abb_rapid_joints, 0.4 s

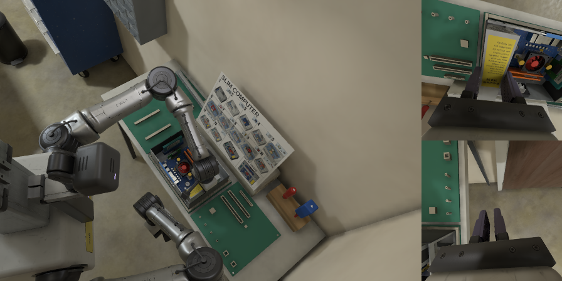R joints 94 4 -121 127 76 -98 3, 322 -67 99, 31 -48 -82, -84 -54 0, 13. L joints 100 27 -113 106 94 -70 102, 485 87 150, 0 0 -100, -43 90 0, 40. Torso joints 352. Base. Camera 359 -243 1254, 16 42 -90, 98 -20 8
T_ROB_R: MoveAbsJ [93.9,3.7,-121.0,127.3,75.6,-98.5,3.2], vmax, fine, tool0;
T_ROB_R: g_MoveTo 12.6;
T_ROB_L: MoveAbsJ [100.0,27.0,-113.0,105.9,94.1,-69.9,101.7], vmax, fine, tool0;
T_ROB_L: g_MoveTo 40.1;
Set_torso [352.3];
Set_base [0.0,0.0,0.0];

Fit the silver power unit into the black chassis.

T_ROB_R: MoveAbsJ [94.0,3.7,-121.0,127.3,75.5,-98.5,3.1], vmax, fine, tool0;
T_ROB_L: MoveAbsJ [98.3,26.5,-113.6,105.2,92.3,-68.8,102.1], vmax, fine, tool0;
T_ROB_L: g_MoveTo 30.2;
